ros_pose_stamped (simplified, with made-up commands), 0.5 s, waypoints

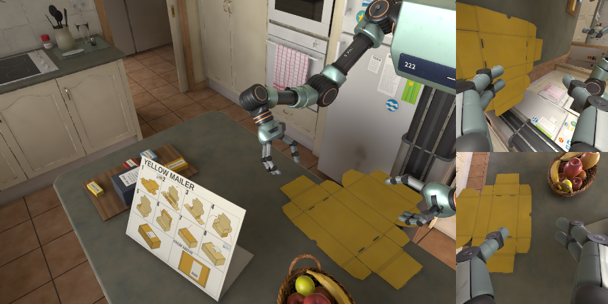R 618 -149 258, -1 67 -74, 100 0 -1, 72, tips 0 -45 146, 12 44 147, -12 44 147. L 489 154 260, -1 -77 -64, 0 -64 77, 90, tips 0 57 146, 12 -50 147, -12 -50 147. Base. Camera 1207 377 942, -45 -64 -63, -80 60 -4
right_pose: {position: {x: 0.6182, y: -0.1489, z: 0.2581}, orientation: {x: -0.662, y: -0.658, z: -0.251, w: 0.257}}
right_gripper: {position: 0.0722}
right_thumb: {thumb_x: 0.0000, thumb_y: -0.0450, thumb_z: 0.1460}
right_index: {index_x: 0.0115, index_y: 0.0442, index_z: 0.1467}
right_middle: {middle_x: -0.0115, middle_y: 0.0442, middle_z: 0.1467}
left_pose: {position: {x: 0.4891, y: 0.1541, z: 0.2604}, orientation: {x: 0.907, y: -0.001, z: -0.003, w: 0.422}}
left_gripper: {position: 0.0898}
left_thumb: {thumb_x: 0.0000, thumb_y: 0.0569, thumb_z: 0.1459}
left_index: {index_x: 0.0115, index_y: -0.0500, index_z: 0.1467}
left_middle: {middle_x: -0.0115, middle_y: -0.0500, middle_z: 0.1467}
base: {forward: 0.0000, left: 0.0000, turn_left: 0.000}

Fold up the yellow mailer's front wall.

right_pose: {position: {x: 0.6108, y: -0.1419, z: 0.2631}, orientation: {x: -0.662, y: -0.659, z: -0.252, w: 0.253}}
right_gripper: {position: 0.0724}
right_thumb: {thumb_x: 0.0000, thumb_y: -0.0454, thumb_z: 0.1460}
right_index: {index_x: 0.0115, index_y: 0.0446, index_z: 0.1467}
right_middle: {middle_x: -0.0115, middle_y: 0.0446, middle_z: 0.1467}
left_pose: {position: {x: 0.4816, y: 0.1613, z: 0.2625}, orientation: {x: 0.906, y: -0.002, z: 0.001, w: 0.424}}
left_gripper: {position: 0.0727}
left_thumb: {thumb_x: 0.0000, thumb_y: 0.0482, thumb_z: 0.1459}
left_index: {index_x: 0.0115, index_y: -0.0407, index_z: 0.1466}
left_middle: {middle_x: -0.0115, middle_y: -0.0407, middle_z: 0.1466}
base: {forward: -0.0321, left: 0.0334, turn_left: -0.050}
